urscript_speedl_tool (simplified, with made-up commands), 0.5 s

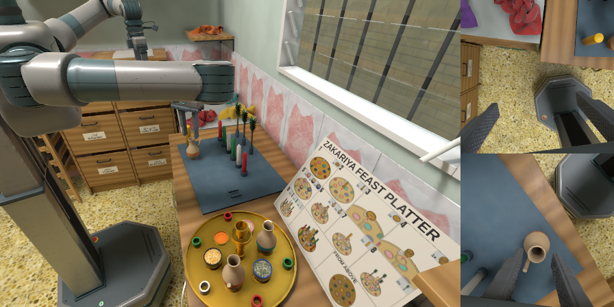R -173 497 862, 0 100 0, -91 0 42, 47. L -401 308 1083, 0 100 0, 51 0 -86, 128. Base. Camera 633, 0 57 82, 100 0 0

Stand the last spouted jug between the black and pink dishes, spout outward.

right: speedl(in_tool([-0.002, 0.000, 0.053, 0.00, 0.00, 0.00]), a=5)
right: rq_move(161)
left: speedl(in_tool([0.000, 0.000, 0.000, 0.00, 0.00, 0.00]), a=5)
left: rq_move(0)
set_base([0.000, 0.000, 0.000])
